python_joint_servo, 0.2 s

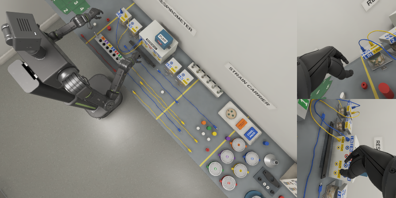R joints 0 25 -11 117 15 -59 -38, 507 -231 163, 47 -40 -79, 66 75 2, 13, tips 12 21 104, 12 57 105, 5 36 63, -8 34 56, -18 33 50. L joints -8 23 -8 112 -10 -37 38, 522 258 158, 53 -1 -85, -84 -12 -53, 12, tips 13 -22 104, 13 -57 105, 5 -36 62, -9 -34 55, -18 -33 50. Torso joints 858. Base. Camera 227 -636 1428, 9 10 -99, 74 -67 0
right.servo_j([-0.002, 0.428, -0.197, 2.035, 0.257, -1.026, -0.671])
right.gripper.move(0.013)
right.move_thumb(0.012, 0.021, 0.104)
right.move_index(0.012, 0.057, 0.105)
right.move_middle(0.005, 0.036, 0.063)
right.move_ring(-0.008, 0.034, 0.056)
right.move_little(-0.018, 0.033, 0.050)
left.servo_j([-0.133, 0.404, -0.136, 1.957, -0.175, -0.637, 0.672])
left.gripper.move(0.012)
left.move_thumb(0.013, -0.022, 0.104)
left.move_index(0.013, -0.057, 0.105)
left.move_middle(0.005, -0.036, 0.062)
left.move_ring(-0.009, -0.034, 0.055)
left.move_little(-0.018, -0.033, 0.050)
torso.move(0.858)
base.move(0.000, 0.000, 0.000)

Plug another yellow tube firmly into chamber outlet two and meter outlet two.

right.servo_j([-0.074, 0.357, -0.152, 2.065, 0.033, -1.081, -0.559])
right.gripper.move(0.012)
right.move_ring(-0.008, 0.034, 0.055)
left.servo_j([-0.203, 0.314, -0.156, 2.025, -0.417, -0.755, 0.603])
left.move_middle(0.005, -0.037, 0.062)
left.move_little(-0.017, -0.033, 0.049)
